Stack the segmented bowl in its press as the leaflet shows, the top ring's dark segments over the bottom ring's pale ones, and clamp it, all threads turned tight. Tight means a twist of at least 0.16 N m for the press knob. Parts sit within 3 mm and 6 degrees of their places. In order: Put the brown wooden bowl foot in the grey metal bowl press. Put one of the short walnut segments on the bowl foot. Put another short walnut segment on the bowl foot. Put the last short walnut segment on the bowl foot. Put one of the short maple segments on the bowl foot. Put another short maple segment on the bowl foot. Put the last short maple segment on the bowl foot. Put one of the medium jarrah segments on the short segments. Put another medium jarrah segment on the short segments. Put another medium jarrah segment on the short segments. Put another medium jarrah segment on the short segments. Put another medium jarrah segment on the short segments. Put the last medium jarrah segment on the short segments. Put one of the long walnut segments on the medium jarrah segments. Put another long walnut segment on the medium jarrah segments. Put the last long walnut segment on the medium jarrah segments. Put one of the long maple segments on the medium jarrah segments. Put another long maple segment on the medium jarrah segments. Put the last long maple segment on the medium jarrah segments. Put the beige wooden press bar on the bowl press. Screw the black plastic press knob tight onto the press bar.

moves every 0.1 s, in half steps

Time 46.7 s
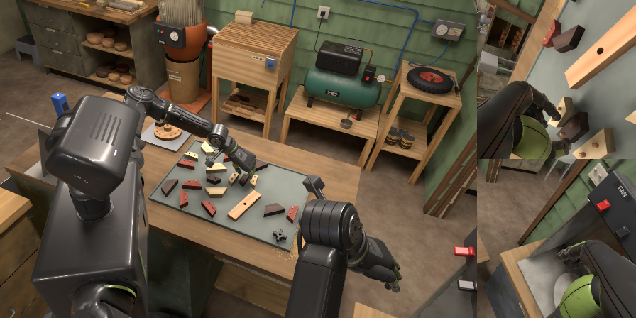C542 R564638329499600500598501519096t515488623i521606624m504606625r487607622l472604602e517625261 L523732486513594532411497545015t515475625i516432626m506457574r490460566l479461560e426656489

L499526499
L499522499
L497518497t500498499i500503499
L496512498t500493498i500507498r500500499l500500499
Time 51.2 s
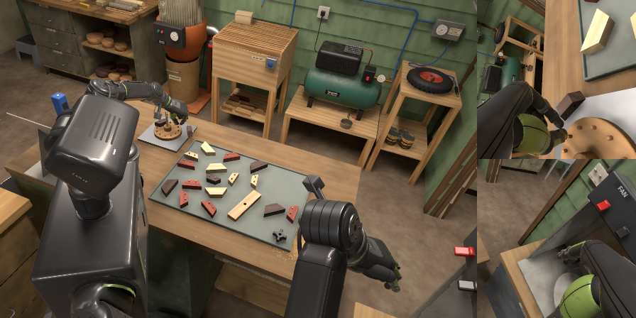C542 R564638329499600500598501519096t515488623i521606624m504606625r487607622l472604602e517625261 L450728559490595530401494484000t515464625i516442626m506456574r490459566l479461560e401648483

L558502500482494519500
L559502502481492521500
L538500500485492514500t500502500
L514498498
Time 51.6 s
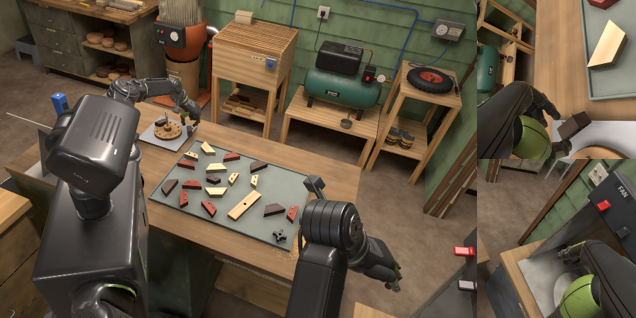C542 R564638330499600500598501519096t515488623i521606624m504606625r487607622l472604602e517625261 L461729559476596516404479481018t515477625i515430626m506456574r490459566l479461560e416650488

hold
hold
hold
hold
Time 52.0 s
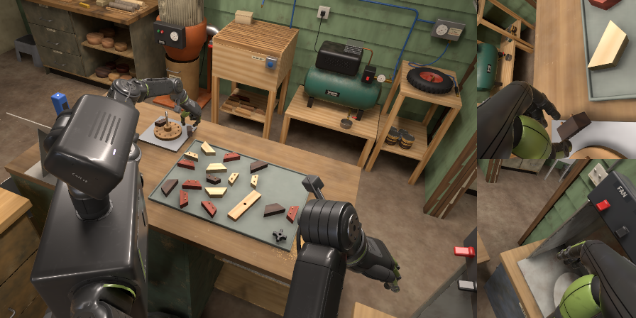C542 R563638329499600500598501519096t515488623i521606624m504606625r487607622l472604602e517625260 L460729559476596516404479481019t515477625i515430626m506456574r490459566l479461560e416650488

hold
L500498497
hold
hold
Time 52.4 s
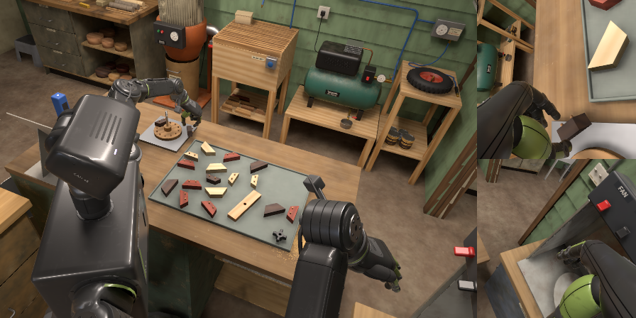C542 R564638329499600500598501519096t515488623i521606624m504606625r487607622l472604602e517625261 L461729559476596516404479481019t515477625i515430626m506456574r490459566l479461560e416650488

hold
L500496497
L500502497
L499516501501500501500
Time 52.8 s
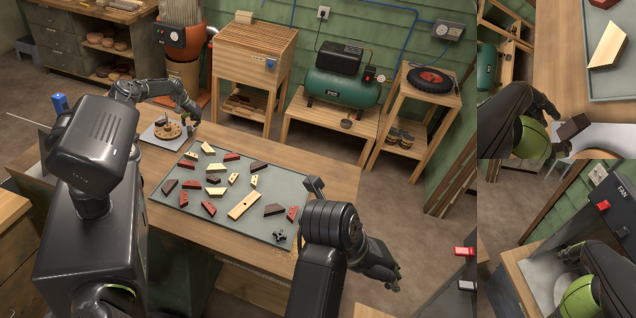C542 R564638329499600500598501519096t515488623i521606624m504606625r487607622l472604602e517625261 L461730559476596516404479481019t515477625i515430626m506456574r490459566l479461560e416650488

L496528504
L497532503
L498526504
L499514501
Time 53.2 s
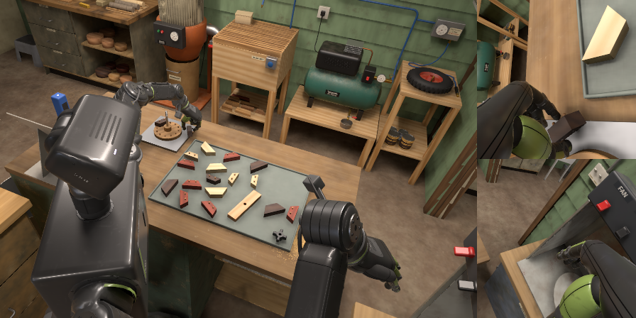C542 R564638329499600500598501519096t515488623i521606624m504606625r487607622l472604602e517625261 L460737561475596516404478481019t515477625i515430626m506456574r490459566l479461560e421653489

hold
hold
Lt500494500i500507500
hold
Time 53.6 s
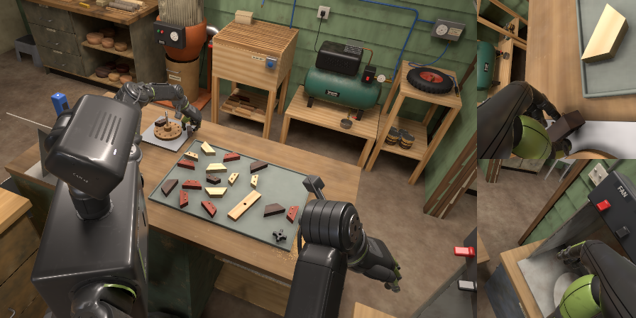C542 R564638329499600500598501519096t515488623i521606624m504606625r487607622l472604602e517625260 L460737561475596516404479481014t515474625i515433626m506456574r490459566l479461560e422653489

Lt500494500
Lt500495499i500506499
Lt501491498i501510497m500500497r500500498l500500498
Lr500500497l501500497
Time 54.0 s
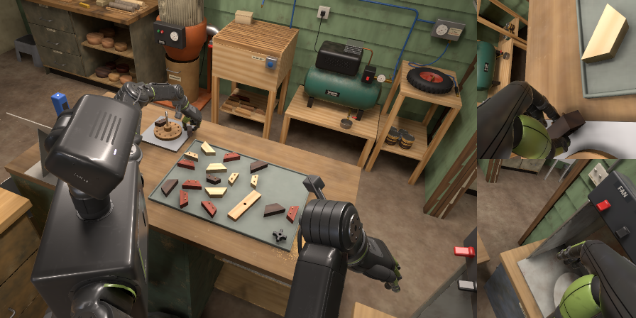C542 R564638329499600500598501519096t515488623i521606624m504606625r487607622l472604602e517625261 L460737561475596516404479481009t515471624i515437626m506456573r490459565l478461558e422653489

Lt501490497i502511496m500500497
Lt502484495i503515495m500500497r500500497l501499497
Lt502483495i503516495m500500497r500500497
Lt501483495m500500497l500500498
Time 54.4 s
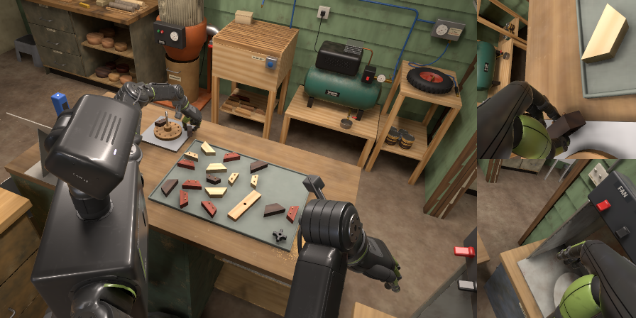C542 R564638329499600500598501519096t515488623i521606624m504606625r487607622l472604602e517625261 L460737561475596516404479481008t515470624i516438625m506456569r490459561l479460555e422653489

Li502517494m500500497r500499497l500500498
Lm500500497l500500498
hold
Lt502483495m500500497r500499497l500499498
hold
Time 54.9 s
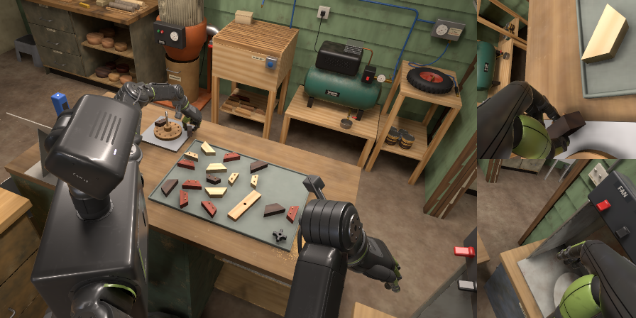C542 R564638329499600500598501519096t515488623i521606624m504606625r487607622l472604602e517625261 L460737561475596516404479481008t515470624i516438625m506456565r490458558l478460552e422653489

L497496497
L496496496t503483495m500499498r500499499l500499499
hold
hold
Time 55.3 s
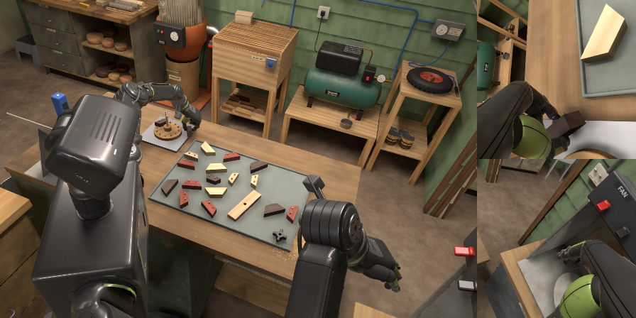C542 R564638329499600500598501519096t515488623i521606624m504606625r487607622l472604602e517625261 L460737561475596516404479481008t515470624i516438625m506455563r490457556l478459551e421653489

L500480497500498500500
L503466497500494497500
L513466496503478489500
L526476492506464480500
